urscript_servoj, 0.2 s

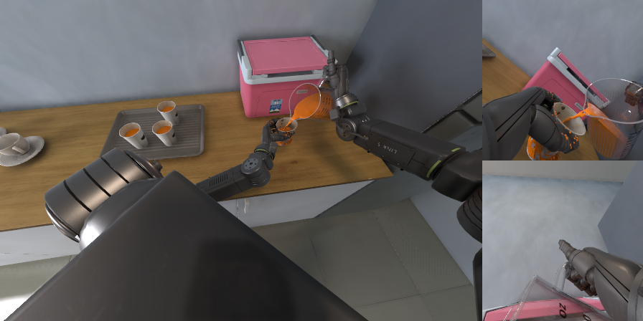R joints 88 9 -113 67 -83 -45 -141, 631 156 279, 18 98 -13, 58 0 82, 0, tips 54 81 66, 18 33 50, 4 34 46, -11 36 44, -25 39 48. L joints -2 21 -29 127 128 56 -32, 510 154 143, 91 -42 -5, -42 -91 0, 51, tips 12 -8 105, 17 -72 105, 3 -71 105, -10 -69 102, -23 -69 91. Torso joints 736. Camera 111 43 542, 43 32 -84, 60 -80 0
servoj([1.5367, 0.1524, -1.9745, 1.1643, -1.4538, -0.7928, -2.4661]) # right
rq_move(255) # right
set_thumb([0.054, 0.081, 0.066]) # right
set_index([0.018, 0.033, 0.050]) # right
set_middle([0.004, 0.034, 0.046]) # right
set_ring([-0.011, 0.036, 0.044]) # right
set_little([-0.025, 0.039, 0.048]) # right
servoj([-0.0424, 0.3684, -0.5091, 2.2158, 2.2426, 0.9777, -0.5518]) # left
rq_move(94) # left
set_thumb([0.012, -0.008, 0.105]) # left
set_index([0.017, -0.072, 0.105]) # left
set_middle([0.003, -0.071, 0.105]) # left
set_ring([-0.010, -0.069, 0.102]) # left
set_little([-0.023, -0.069, 0.091]) # left
set_torso([0.736])

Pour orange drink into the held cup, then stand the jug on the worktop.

servoj([1.5470, 0.1584, -1.9763, 1.1768, -1.4535, -0.7833, -2.4784]) # right
set_thumb([0.054, 0.081, 0.067]) # right
set_index([0.019, 0.036, 0.048]) # right
set_middle([0.005, 0.036, 0.045]) # right
set_ring([-0.011, 0.037, 0.042]) # right
servoj([-0.0439, 0.3684, -0.5095, 2.2176, 2.2408, 0.9779, -0.5512]) # left
rq_move(140) # left
set_thumb([0.013, -0.019, 0.104]) # left
set_index([0.017, -0.066, 0.105]) # left
set_middle([0.003, -0.069, 0.105]) # left
set_ring([-0.011, -0.067, 0.102]) # left
